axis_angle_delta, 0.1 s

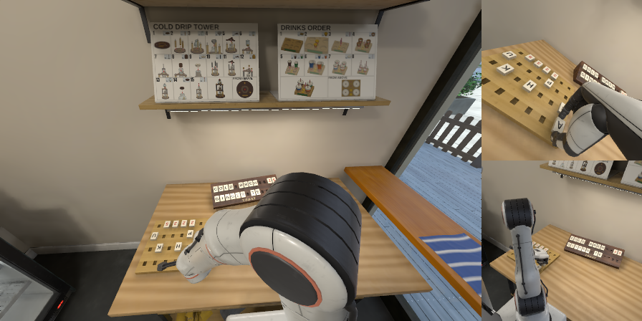R 402 285 49, 2 1 -100, 100 -1 2, 17, tips 21 39 176, 22 93 178, 9 61 95, -14 58 84, -30 58 76. Base. Camera 29 152 805, 82 -6 -56, -7 -100 0

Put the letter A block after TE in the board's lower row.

position: 0.8 -0.9 2.6; rotation: -0.02 -0.12 -0.99 4.0; gripper: 0.2; thumb: 0.1 1.2 -0.3; index: 0.1 -1.0 -0.3; middle: 0.0 0.1 -0.4; ring: -0.1 0.1 -0.4; little: 0.0 0.1 -0.3
base: 0.0 0.0 0.0
